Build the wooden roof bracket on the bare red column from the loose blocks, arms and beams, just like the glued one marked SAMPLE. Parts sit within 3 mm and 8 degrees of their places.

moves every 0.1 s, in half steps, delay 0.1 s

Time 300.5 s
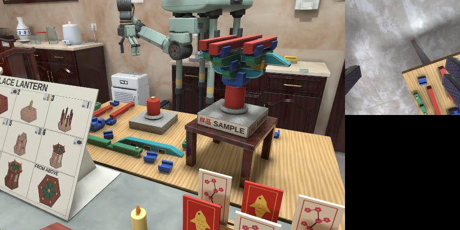C522 R442546577500600500568500426120e442518661

hold
R500494500
R500480500e500482500
R500464500e500464500
R500452500e500452500
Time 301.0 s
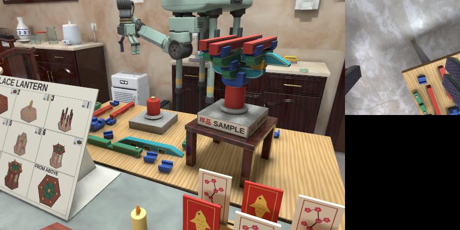C522 R442542577500600500568500426120e442515661

R500454500e500454500
R500462500e500458502
R500480500
hold
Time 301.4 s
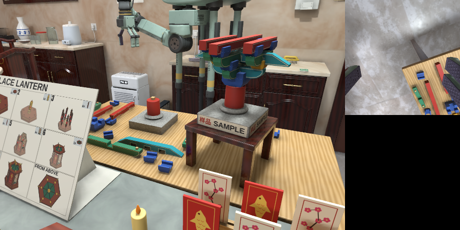C522 R442534577500600500568500426120e442508661

hold
hold
hold
hold
B506502500
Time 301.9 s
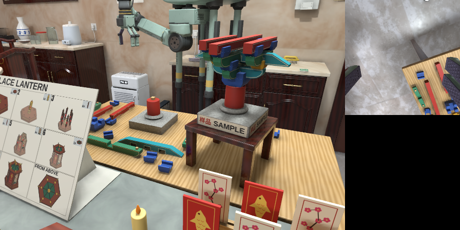C522 R442534577500600500568500426120e442507661

B517507500
B532513500
B545518500
B553521500
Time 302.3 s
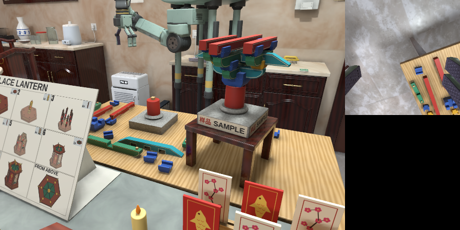C522 R438534569500600500568500426120e439507655

B558522500
B557522500
B552520500
B543517499
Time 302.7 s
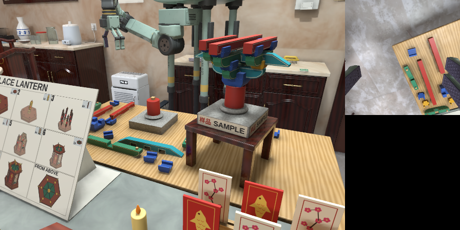C522 R427535546500600500568500426120e429507633

B530512499
B515506500
hold
hold
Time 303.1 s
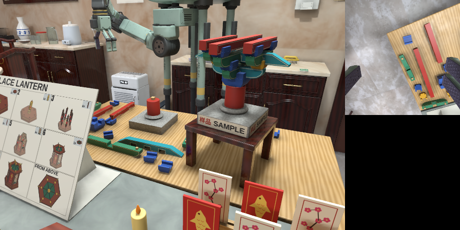C522 R421535536500600500567500426120e422507620

hold
hold
hold
hold
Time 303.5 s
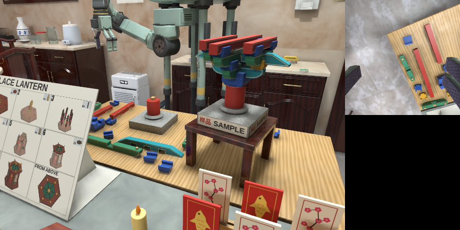C522 R422534536500600500567500426120e422507620

R500510482500498500460e502482492
R501520461500496500500e501466480
R500532438500492500500e485470458
R499540424500490500500e469488439
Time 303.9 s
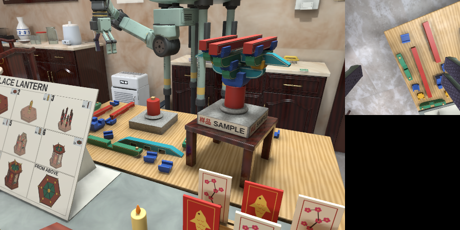C522 R422538529500600500569500428111e421502616

R498548409500488500500
R500552400500488502500
R501552398498486502500
R501552398498486502500
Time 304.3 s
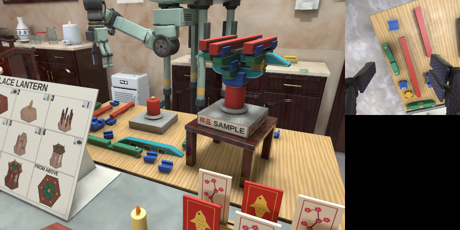C522 R422547513500600501575501433080e415502603

R499554397498486500500
R501554398498488500500
R501554396498488502500
R500554400498486502500
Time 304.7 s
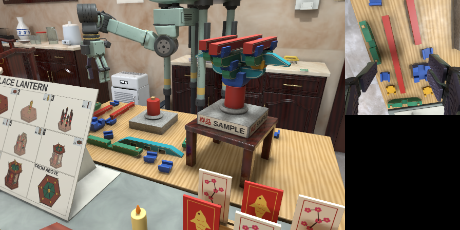C522 R422558492501600501580500440080e408505583

R498556399498486502500
R500560403498488502500
R501564414498488502500
R501566433498488500500
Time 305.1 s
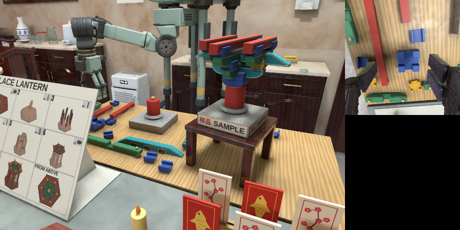C522 R422570472500600501585500448080e406511563

R499560461
R500548484498496502500
R499528496
hold
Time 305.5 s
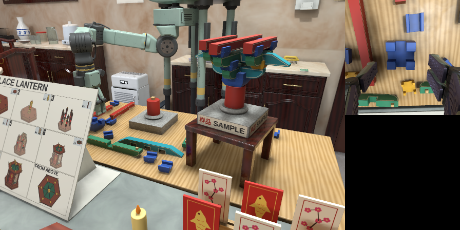C522 R422581465500600500588500452080e406518554

hold
R500500502
R500502502
R499518506
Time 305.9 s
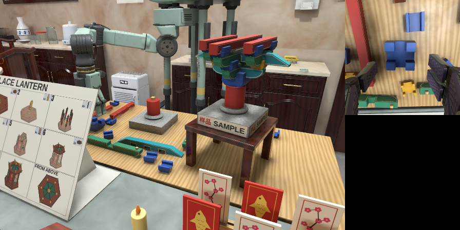C522 R422582465500600500588500452080e405518554

R496538507
R496552507
R500554502
R500546502
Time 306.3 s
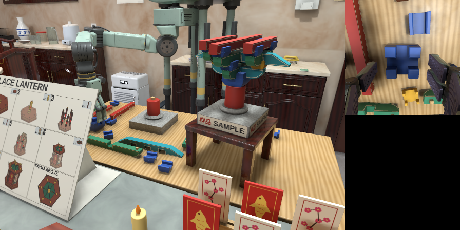C522 R421589466500600500588500452080e405521555

R500530500500500500468
R500516500
R500508500
hold
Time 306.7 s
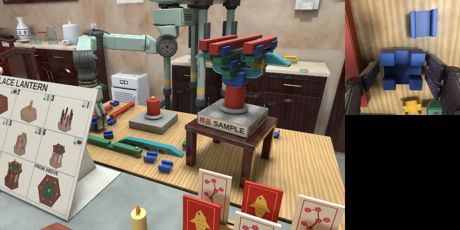C522 R421595466500600500588500452071e404525554

hold
hold
hold
hold
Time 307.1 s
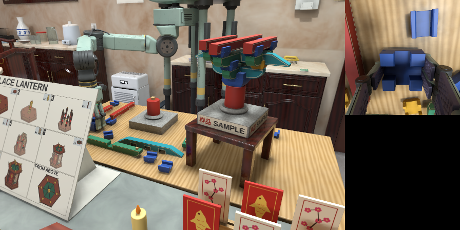C522 R421595466500600500588500452057e404525555

R500496500
R500478500
R504454499
R520432501
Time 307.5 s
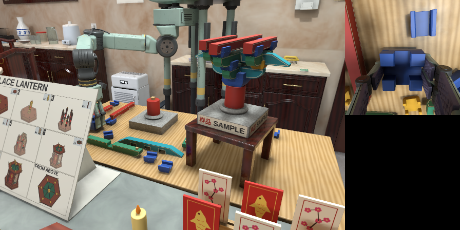C522 R421593466500600500588500452057e404524555

R538422503
R559422503500498500500
R565436503
R547462502
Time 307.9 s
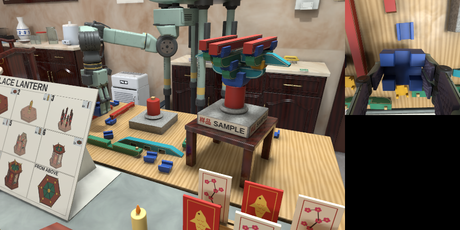C522 R431576467499600499588500453057e406515554

hold
hold
hold
R518488500
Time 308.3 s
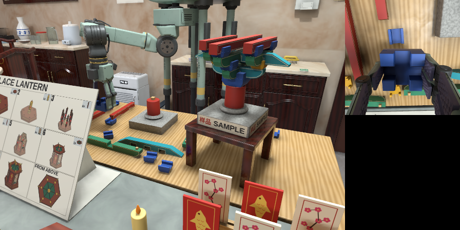C522 R433574467500600500588500453057e407514553

R537474500500498500500
R561460502
R575452503
R589446504500498500500e521456472
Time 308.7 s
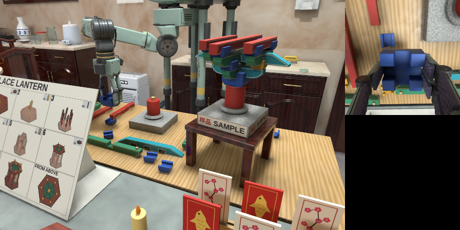C522 R444567467499600500589500454057e408509550

R598442504
R600442504500498498500
R601444505
R598456504502498498500e521496445
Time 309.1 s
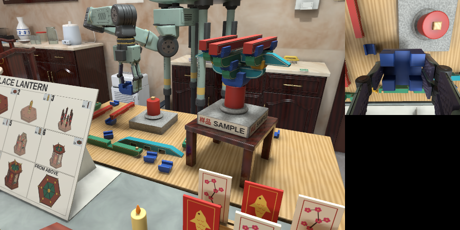C522 R464556468500600499589500455057e414501543

R589474506e516510446
R559506503500498500500
R531526501
R508524500
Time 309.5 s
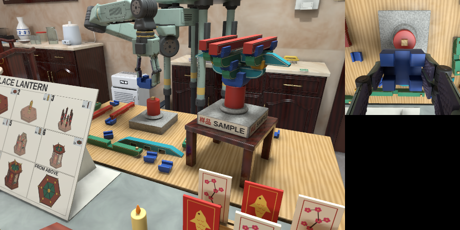C522 R477554469499600500590501456057e416502535

R502510500500500498500
hold
hold
R504510509
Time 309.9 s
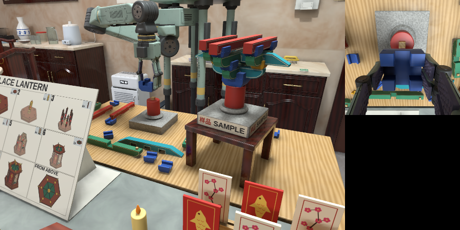C522 R478556469500600500590500456057e416503535

R508520518
R511528525
R511528525
R508526518
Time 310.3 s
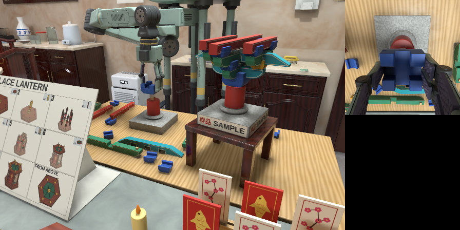C522 R479560473500600500590500456057e415504536

R504522509
R502520502
R500520500
R500518500
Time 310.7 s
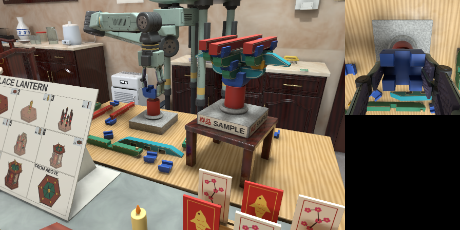C522 R480565474500600500590500456057e414506536

R500516500
R500510500
R500504500
hold
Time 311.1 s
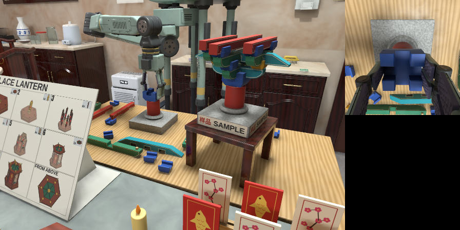C522 R480568474500600500590500456057e414507536

hold
R500500500500500500515
R500500500500500500511
hold
hold
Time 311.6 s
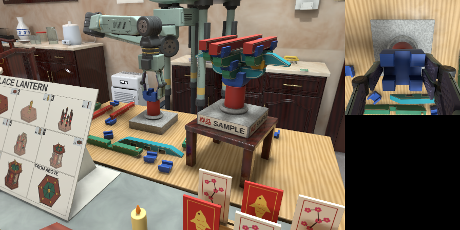C522 R480568474500600500590500456067e414507536

R500490500
R500468500
R500452500500506500500
R502450500500518500500
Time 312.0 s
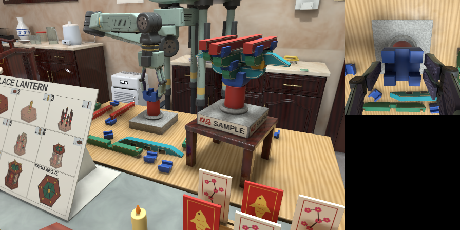C522 R480564474500600500590500456068e414506536

R503456497500530500500
R505464495500538500500e508490494
R508472494502540500465e506504483
R510478490500538500500
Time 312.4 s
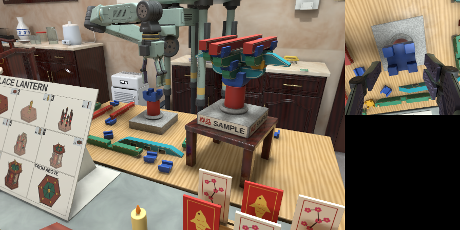C522 R481555474500600500578500438068e416502536

R515482487500540500500
R522488486500540500500e517482481
R522496483500540500500e513506470
R522502483500538500500e511512468
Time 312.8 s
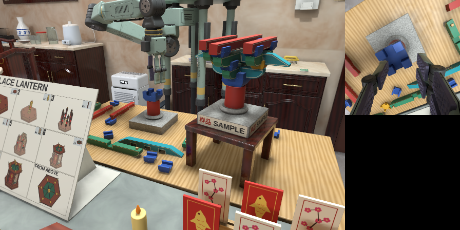C522 R485552471500600500557500418041e418499533

R522506483500538500500e514502474
R522506483500540500500e515494479
R524508483500540500500e511514472
R522510485500540500500e511518470
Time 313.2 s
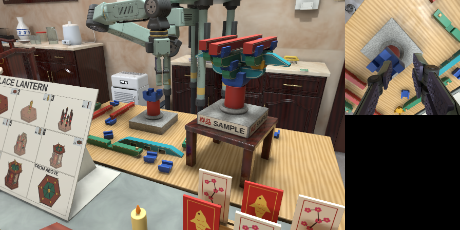C522 R489553468500600501532501405033e421500527

R520514484498538500500
R520514484498540500500
R520514484500540500500
R520514484500540500500e515496481
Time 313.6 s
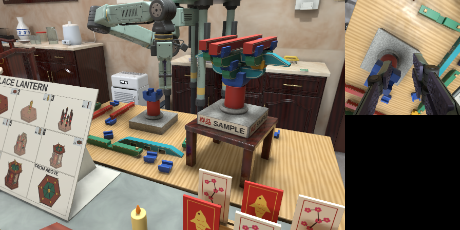C522 R494556464500600500501500400033e425501521

R522516485500540500500e510520474
R520516486500538500500e508524475
R520516484500538500500e511512478
R520516484498540500500
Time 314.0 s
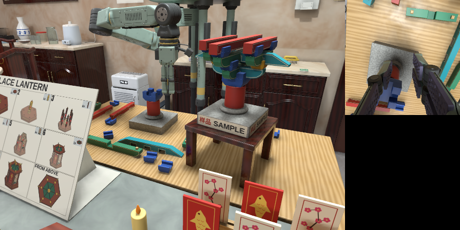C522 R498559461500600501473501404033e427504516

R520516486498540500500
R518516486500540500500
R518516484500540500500
R520516486500538500500e513518478
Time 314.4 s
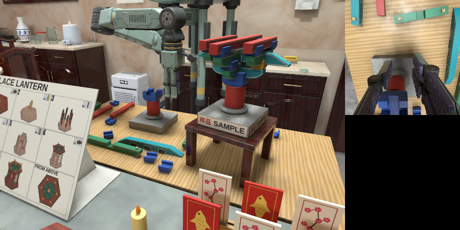C522 R502563458500600501447501415033e431503513

R520516486498538500500e510530476
R520518486498540500500e511522478
R520518486500540500500
R520518486500540500500
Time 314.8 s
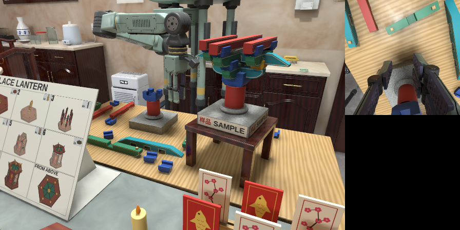C522 R506566455500600500426500433033e433506509

R518518486500540500500
R518518486498538500500
R518518486500538500500
R518518486500540500500
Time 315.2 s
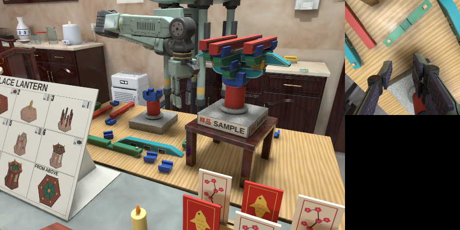C522 R509570452500600500412500453033e436506506

R518518486500540500500
R517520488498538500500
R517520488498538500500
R517522488500540500500
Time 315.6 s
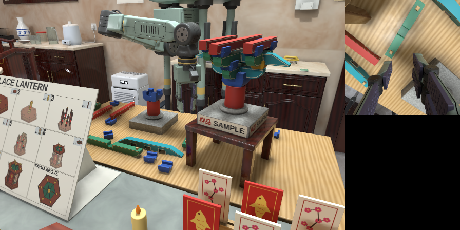C522 R513574449500600500402500479033e440506503

R515522487500540500500
R515522489500540500500
R512524491498540500500
R510526492498540500500
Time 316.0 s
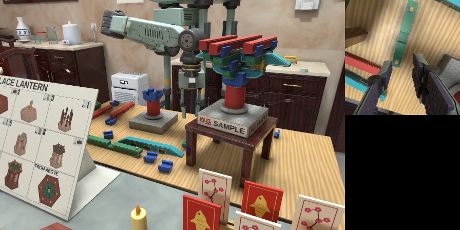C522 R516578447500600501400500508033e443506500

R508530494500534500500
R505534497500526500500
R502530498500514500500
hold
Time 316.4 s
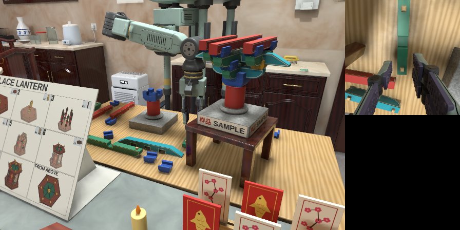C522 R517585446500600500405500531033e446508498

hold
R500500500
hold
R500508500
R502518502
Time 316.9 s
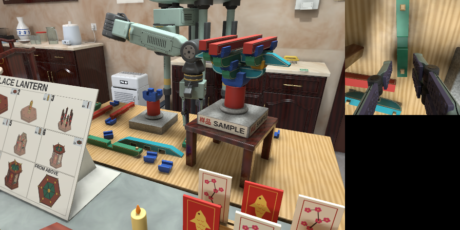C522 R517586446500600500405500531033e446509498

R502530502
R500534502
R500532500
R500524500
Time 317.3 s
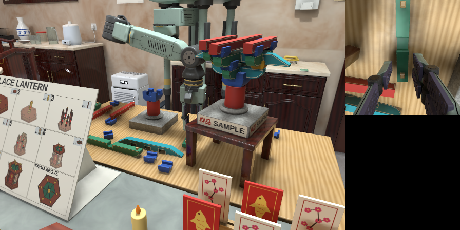C522 R518591446500600500405500531033e446511497

R500516500498500500477
R500508500
hold
hold
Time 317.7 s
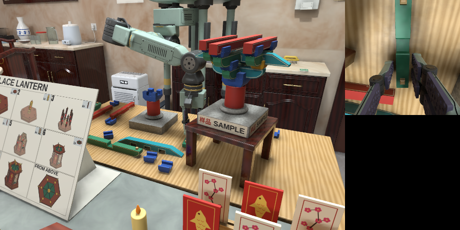C522 R518595446500600500405500531026e445513497

hold
hold
R500490500
R500472500
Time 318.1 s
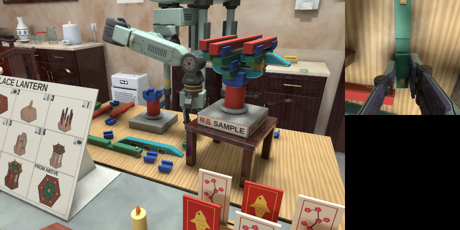C522 R518595446500600500405500531019e445513497

R498450500500494500500
R498436502502482500500
R496430501502472500500
R494432501500468500500
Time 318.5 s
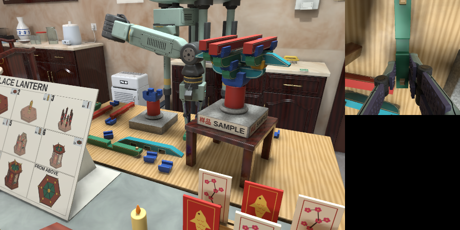C522 R517584446500600500403500523019e445507499

R494450501500476500500
R496476501500488500500
hold
hold
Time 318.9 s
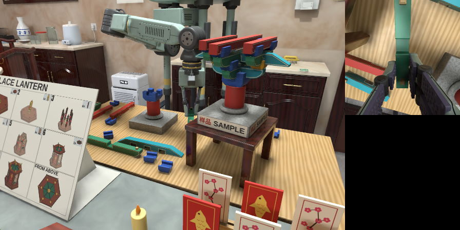C522 R516576447500600500400500509019e444505501

hold
hold
R496482501500490500500
R489460502500480500500
R479442503500470500500e481508510
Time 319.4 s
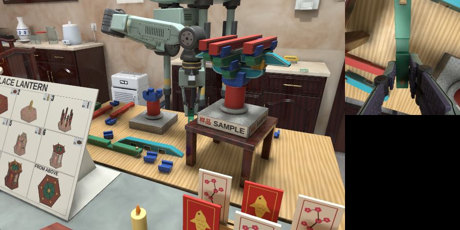C522 R516574447500600500400500505019e443504502

R472438508500466500500e475516513
R463438510500462500500e473506518
R456438514502462500500
R452448522502462500500
